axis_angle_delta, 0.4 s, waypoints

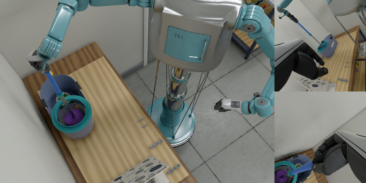R 473 -569 735, 2 2 -100, -13 -99 -2, 22, tips 12 23 124, 22 56 123, 4 63 125. L 299 241 485, 2 -34 -94, -7 94 -34, 2, tips 15 -34 124, 16 -59 125, 6 -44 74. Base. Camera 956 50 1775, -43 -16 -89, -31 95 -2

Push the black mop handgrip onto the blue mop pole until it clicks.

right position: -1.0 -0.1 -0.1; rotation: 0.39 -0.92 0.02 0.7; gripper: 0.7; thumb: 0.2 1.6 -0.4; index: -0.1 -0.6 -0.2; middle: 0.1 -0.6 -0.2
left position: 0.1 0.1 0.0; rotation: 0.44 0.89 0.08 0.1; gripper: 0.2; thumb: 0.0 0.0 0.0; index: 0.0 0.0 0.0; middle: 0.0 0.0 0.0
base: 0.0 0.0 0.0
